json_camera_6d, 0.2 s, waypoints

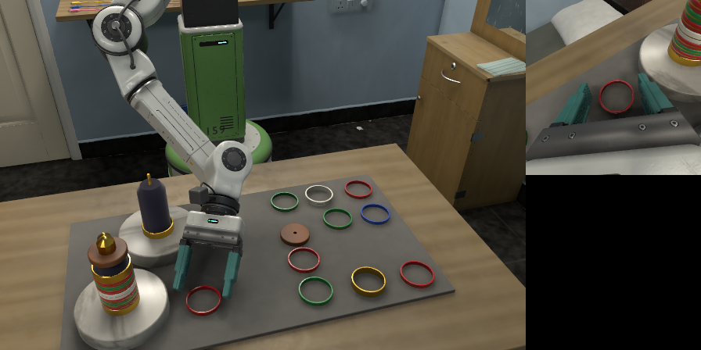R -99 187 814, -16 92 -36, -98 -11 16, 73. Base. Camera 669, -1 -81 -58
{"arm": {"position": [-0.099, 0.187, 0.814], "rotation": [-0.111, -0.381, -0.918, -0.980, -0.110, 0.164], "gripper": 0.073}, "base": [0.000, 0.000, 0.000]}

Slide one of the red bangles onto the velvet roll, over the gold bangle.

{"arm": {"position": [-0.099, 0.199, 0.821], "rotation": [-0.111, -0.380, -0.918, -0.980, -0.110, 0.164], "gripper": 0.073}, "base": [0.000, 0.000, 0.000]}
